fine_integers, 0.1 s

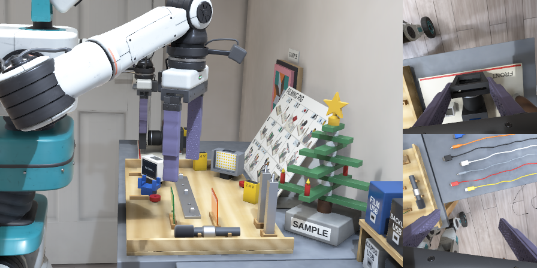R 330 -389 253, 0 0 -100, -42 -91 0, 128. L 351 543 97, 0 0 -100, 8 100 0, 74. Base. Camera 168 -1322 535, 20 95 -24, 98 -19 5
33006,-38919,25269,30666,-6784,-7,12800,35141,54347,9737,1191,31393,-14,7367,0,0,0

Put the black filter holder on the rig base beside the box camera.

33000,-38928,25266,30668,-6785,-7,12800,35140,54347,9337,1193,31386,-12,5852,0,-2,1
